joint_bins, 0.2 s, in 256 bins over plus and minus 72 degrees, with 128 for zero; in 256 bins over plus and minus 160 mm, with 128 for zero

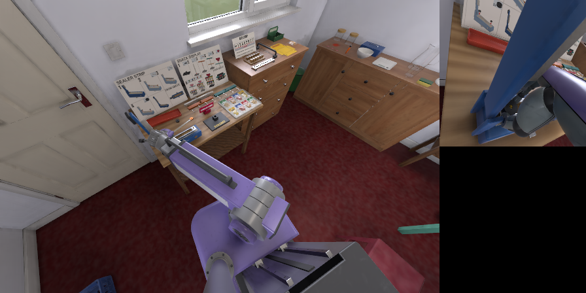R joints -27 81 41 -33 -55 68, 634 218 89, 9 9 -99, 90 -43 5, 24, tips 15 27 122, 24 66 123, 6 67 123, -8 32 78, -18 32 70. Torso joints 664. Base. Camera 19 142 831, 49 -23 -84, -43 -90 0

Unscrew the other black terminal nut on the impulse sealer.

128 128 130 127 126 131 18 129 134 126 127 123 127 128 126 127 128 128 127 128 128 127 128 128 128 128
